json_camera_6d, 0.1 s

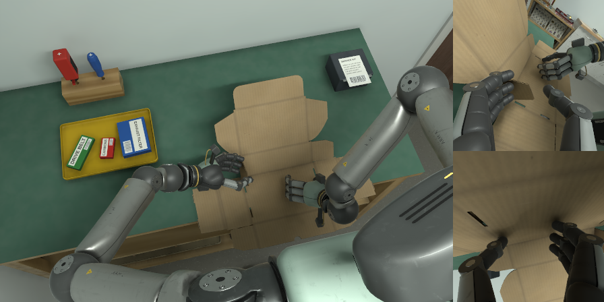R 237 98 1226, -24 -21 95, -97 14 -22, 72, tips 0 -45 144, 23 47 146, 0 44 147, -23 44 147. L 46 63 1166, 85 -4 53, 45 59 -67, 50, tips 0 34 144, 23 -33 147, 0 -33 146, -23 -33 147. Base. Camera 2004, 0 -41 -91
{"right": {"position": [0.237, 0.098, 1.226], "rotation": [0.083, 0.969, 0.232, -0.966, 0.136, -0.219], "gripper": 0.072, "thumb": [0.000, -0.045, 0.144], "index": [0.023, 0.047, 0.146], "middle": [0.000, 0.044, 0.147], "ring": [-0.023, 0.044, 0.147]}, "left": {"position": [0.046, 0.063, 1.166], "rotation": [0.288, -0.808, -0.514, 0.447, 0.588, -0.674], "gripper": 0.050, "thumb": [0.000, 0.034, 0.144], "index": [0.023, -0.033, 0.147], "middle": [0.000, -0.033, 0.146], "ring": [-0.023, -0.033, 0.147]}, "base": [0.000, 0.000, 0.000]}

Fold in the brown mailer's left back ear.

{"right": {"position": [0.235, 0.104, 1.232], "rotation": [0.075, 0.972, 0.221, -0.962, 0.129, -0.239], "gripper": 0.073, "thumb": [0.000, -0.046, 0.145], "index": [0.023, 0.044, 0.146], "middle": [0.000, 0.045, 0.147], "ring": [-0.023, 0.045, 0.147]}, "left": {"position": [0.070, 0.053, 1.177], "rotation": [0.302, -0.822, -0.482, 0.504, 0.568, -0.651], "gripper": 0.048, "thumb": [0.000, 0.035, 0.145], "index": [0.023, -0.033, 0.146], "middle": [0.000, -0.032, 0.146], "ring": [-0.023, -0.033, 0.146]}, "base": [0.000, 0.000, 0.000]}
